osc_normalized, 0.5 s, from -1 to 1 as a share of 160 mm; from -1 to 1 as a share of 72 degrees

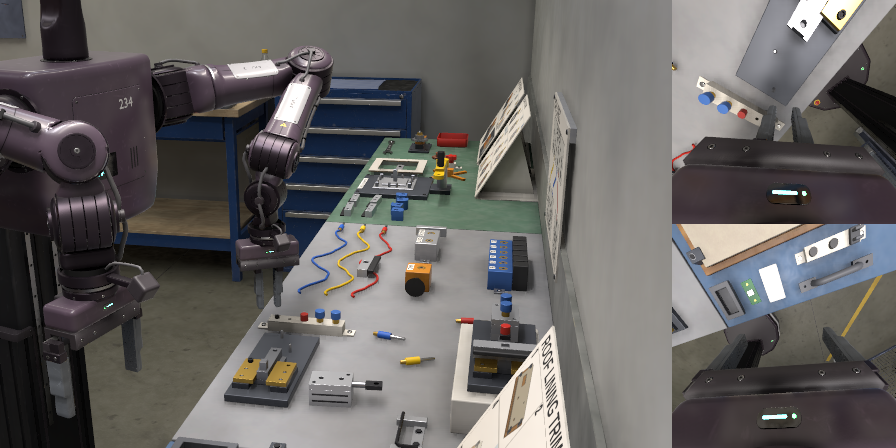R 384 -342 211, 0 0 -100, 0 -100 0, 110. L 300 201 90, 0 0 -100, -73 -68 0, 22. Base. Camera 1018 -998 694, -41 86 -31, 90 43 -1

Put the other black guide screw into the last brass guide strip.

[0.000, 0.000, 0.000, 0.000, 0.000, 0.000, -1.00, -0.094, 0.306, -0.006, -0.003, 0.000, 0.606, 0.61, 0.000, 0.000, 0.000]
